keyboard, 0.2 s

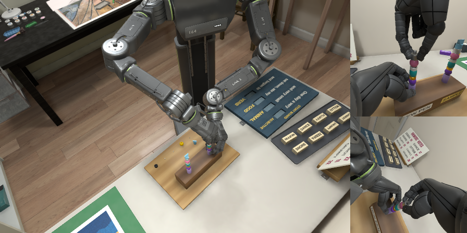R 26 741 489, 0 100 0, 94 0 -35, 5, tips 10 29 104, 20 46 104, 6 49 105, -8 33 50, -18 33 45. L 29 825 493, -47 74 -48, -67 5 74, 10, tips 12 -28 104, 19 -51 105, 4 -50 104, -9 -36 47, -18 -35 43. Base. Camera 906, -10 77 63, 99 13 0

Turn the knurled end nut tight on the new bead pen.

R> e15 x5 thumb 1 0 0 ring 0 0 -1 little 0 1 -1 L> x10 thumb -1 6 3 index 0 -2 1 middle 0 -2 2
